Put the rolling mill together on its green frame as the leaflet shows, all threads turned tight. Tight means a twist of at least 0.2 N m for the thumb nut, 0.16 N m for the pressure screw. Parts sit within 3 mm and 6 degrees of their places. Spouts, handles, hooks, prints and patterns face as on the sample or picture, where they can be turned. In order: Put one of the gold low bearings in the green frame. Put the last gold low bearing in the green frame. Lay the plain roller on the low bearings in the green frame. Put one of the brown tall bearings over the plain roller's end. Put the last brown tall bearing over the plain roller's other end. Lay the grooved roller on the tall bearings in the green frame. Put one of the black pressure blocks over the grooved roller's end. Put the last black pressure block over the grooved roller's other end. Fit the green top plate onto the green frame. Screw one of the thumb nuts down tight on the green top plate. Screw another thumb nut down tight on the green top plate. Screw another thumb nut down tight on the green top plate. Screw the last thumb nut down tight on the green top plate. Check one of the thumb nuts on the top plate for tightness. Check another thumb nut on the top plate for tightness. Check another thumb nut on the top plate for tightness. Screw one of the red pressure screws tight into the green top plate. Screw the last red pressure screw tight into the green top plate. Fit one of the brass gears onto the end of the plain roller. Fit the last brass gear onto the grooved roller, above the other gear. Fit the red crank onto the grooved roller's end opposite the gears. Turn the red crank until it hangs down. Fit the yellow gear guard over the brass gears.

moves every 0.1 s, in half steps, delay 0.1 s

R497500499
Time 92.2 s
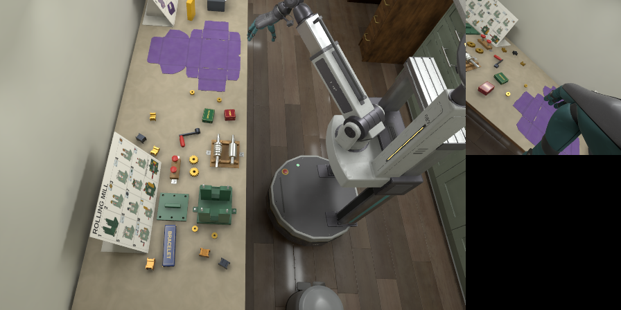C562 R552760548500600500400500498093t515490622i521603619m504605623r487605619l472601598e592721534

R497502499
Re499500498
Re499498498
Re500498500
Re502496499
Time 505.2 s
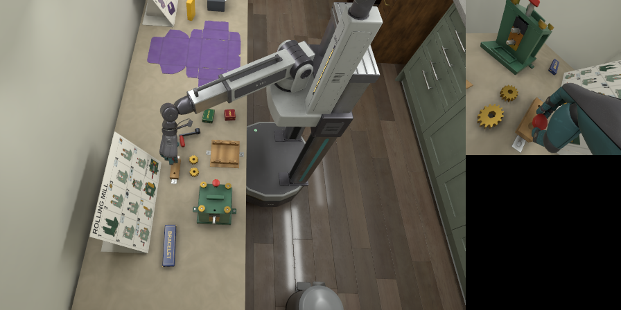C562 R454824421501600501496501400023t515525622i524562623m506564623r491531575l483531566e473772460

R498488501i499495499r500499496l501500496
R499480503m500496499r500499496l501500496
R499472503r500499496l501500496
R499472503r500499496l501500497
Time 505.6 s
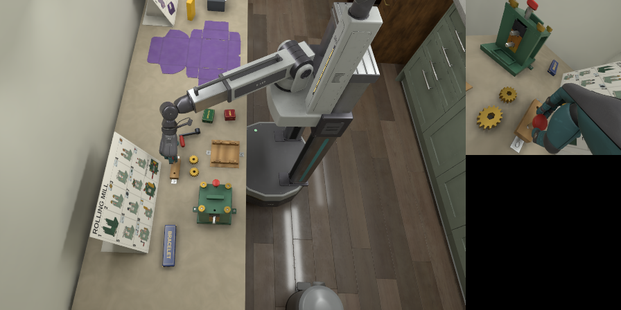C562 R454821421501600501496501400023t515525622i524562623m507564623r492529571l484531561e473770460

R499480503r500499496l500500497
R498490501r500499496
R498496501
Rr500500497l500500499
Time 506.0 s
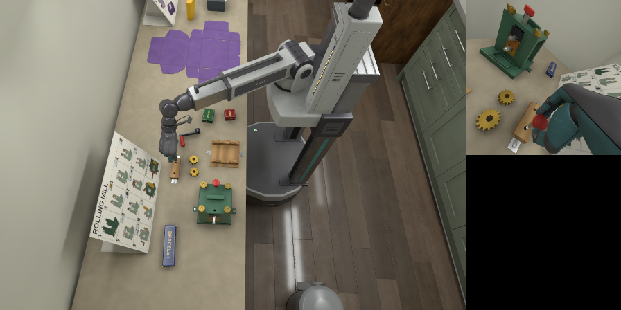C562 R454818421501600501496501400023t515525622i524562623m507564623r492528567l483531558e473766460

hold
R499496503
R498482501r500501497
R495462497500498500500
R487434492500496500500
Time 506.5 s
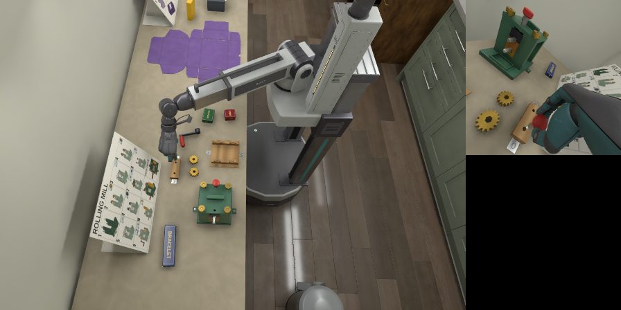C562 R454815421500600501497501400023t515525622i524562623m507564623r492529565l483531556e473765460

R479412486500494500500
R472400478500494500500
R463400470500494500500t502512497i499495499m499495498
R457404466500494500500t502513497i499494499
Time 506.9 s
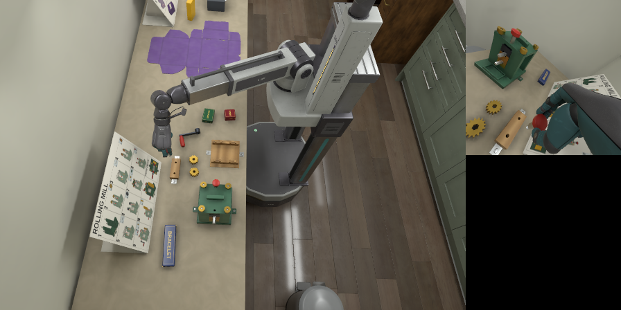C562 R449796417500600501501501400023t515525622i524562623m507564623r492529564l483531556e469751456

R454406462498494501500t502515496i499493498m499494497
R451410461498494501500
R454416462499494498500m500494498
R463434470499494498500
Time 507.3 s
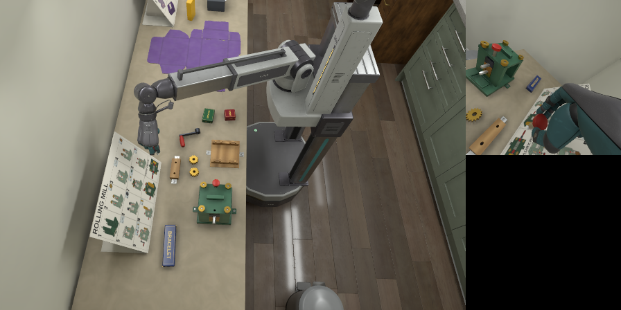C562 R439777409500600501505501400023t515525622i524562623m506564622r492529564l483531556e458733448

R475456481
R489478491
hold
R499500503t501512497i499494499m500495498
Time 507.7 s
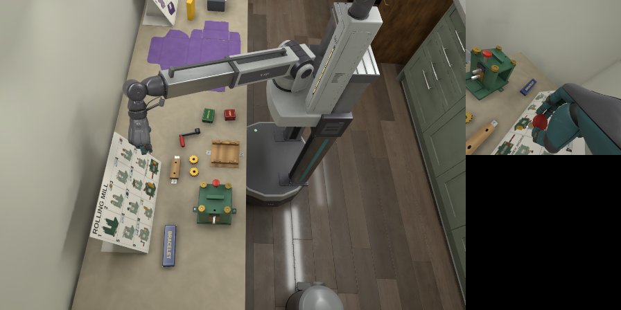C562 R435769405501600501507501400023t515525622i524562623m506564623r492529564l483531556e451724443

Rt501510498i499495499m500496499
hold
Ri499494499
B499501500
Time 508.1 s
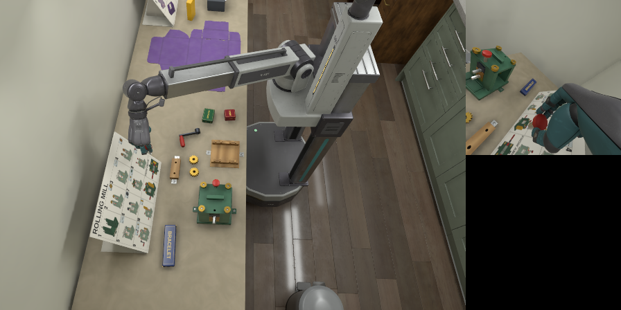C562 R435769405500600501507501400023t515525622i524562623m506564623r492529564l483531556e451724443

B495505500
B489510500
B482515500
B476520500
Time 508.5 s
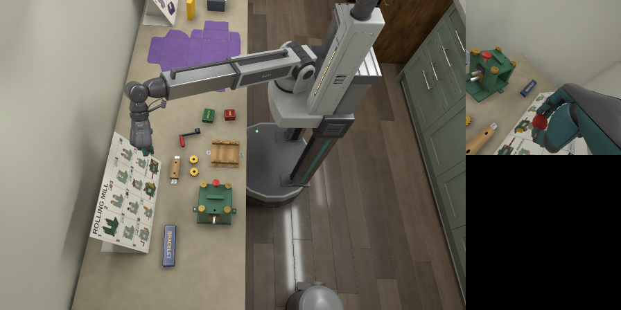C562 R438769402501600501507501400023t515525622i524562623m506564623r492529564l483531556e453724441

B471524500
B467528501
B464531501
B461534500
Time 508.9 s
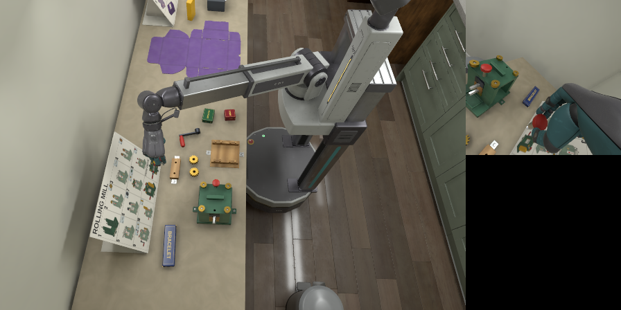C562 R451769391501600501507501400023t515525622i524562623m506564623r492529564l483531556e465724431

B458536500
B457537500
B456538501
B457537501
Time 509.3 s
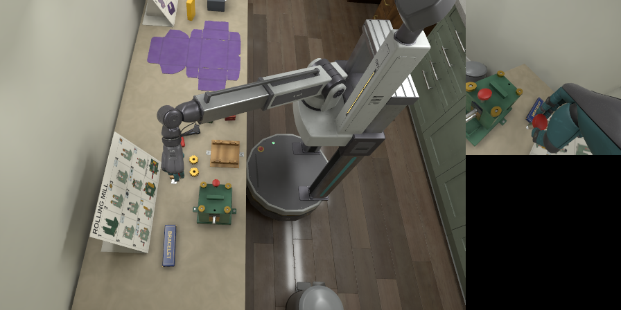C562 R469769376500600501507501400023t515525622i524562623m506564623r492529564l483531556e483724417

B458536500
B461534500
B464532500
B468528501
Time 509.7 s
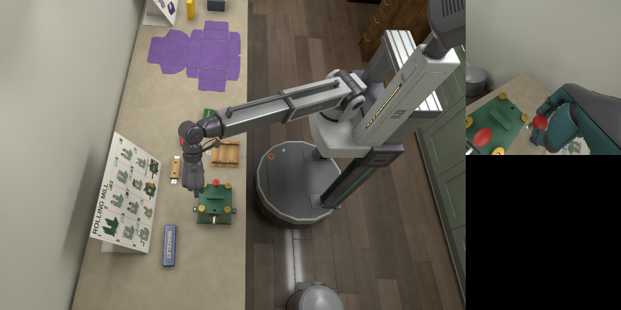C562 R487769362500600501508501400023t515525622i524562623m506564623r492529564l483531556e501724402

B472524500
B477519500
B483514500
B489509500
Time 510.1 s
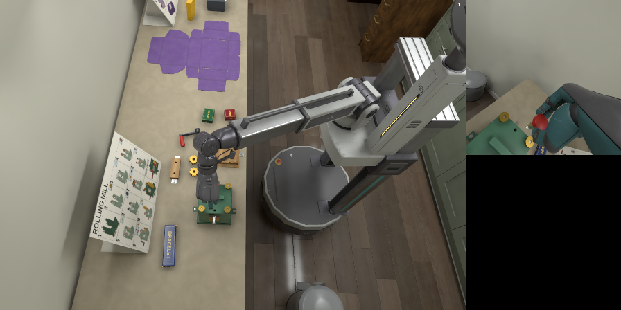C562 R499769352500600501508501400023t515525622i524562623m506564623r492529564l483531556e513724392

hold
hold
hold
hold
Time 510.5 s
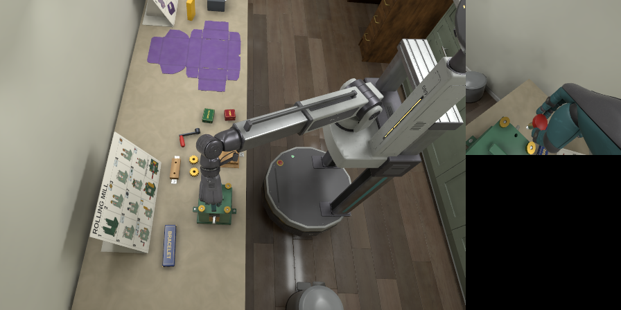C562 R500769351500600501508501400023t515525622i524562623m506564623r492529564l483531556e516724389

hold
R499512503
R496530506
R496550508
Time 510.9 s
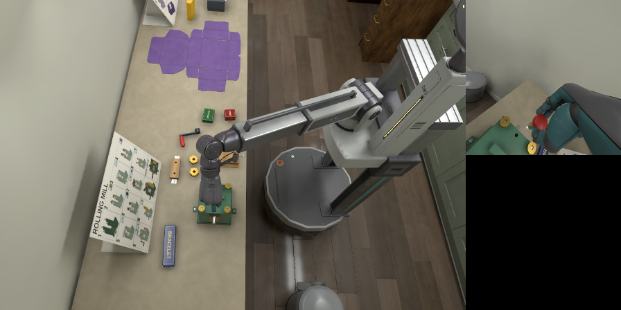C562 R500771351500600501508501400023t515525622i524562623m506564623r492529564l483531556e516725389

R496562508
R497556505
R497540503499502503500
R499518503
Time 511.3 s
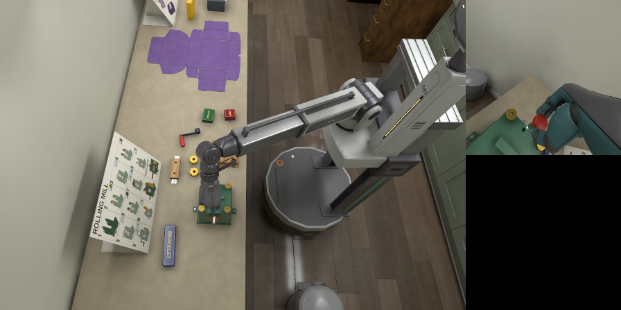C562 R500783352500600501507501400023t515525622i524562623m506564623r492529564l483531556e516735390

hold
hold
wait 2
R501504504504500501500
R505508503507500502500
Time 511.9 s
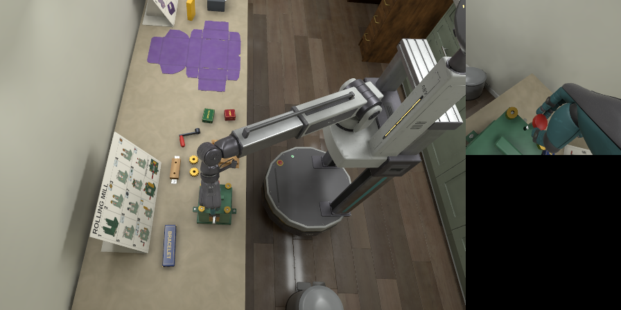C562 R500784352499600501507501400023t515525622i524562623m506564623r492529564l483531556e516737391

R504506501
R501504502
R499506503
R499508503
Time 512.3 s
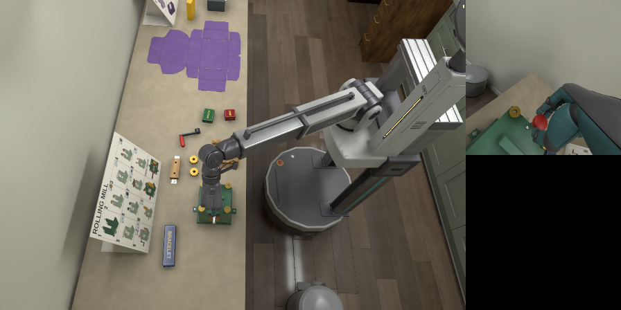C562 R500786352499600504507504400023t515525622i524562623m506564623r492529564l483531556e518738389

R499510503
R499510503
R499508503
R499506503
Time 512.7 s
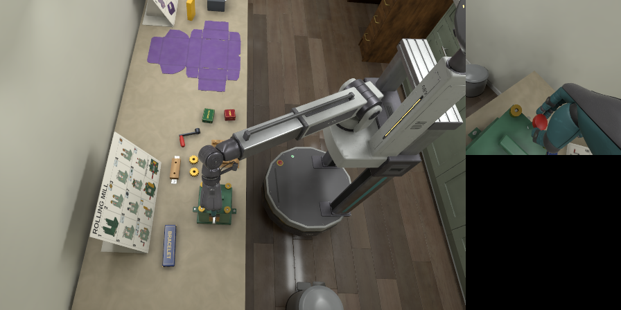C562 R500788352499600503507504400023t515525622i524562623m506564623r492529564l483531556e518740389

hold
hold
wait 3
R497502505497500499500
R494504508494508496500
